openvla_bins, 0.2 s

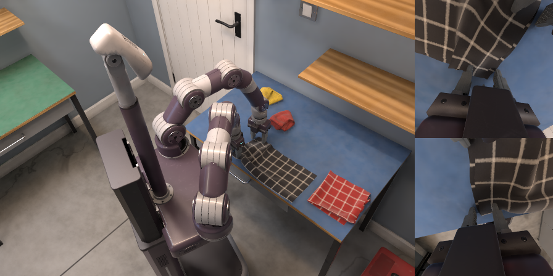R 130 65 1622, 13 63 77, 65 53 -55, 38. L 246 0 1653, 9 68 73, -80 -39 46, 48. Base. Camera 2066, -9 -64 -76

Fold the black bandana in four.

128 129 129 128 128 128 102 128 132 133 128 128 129 131 128 128 128
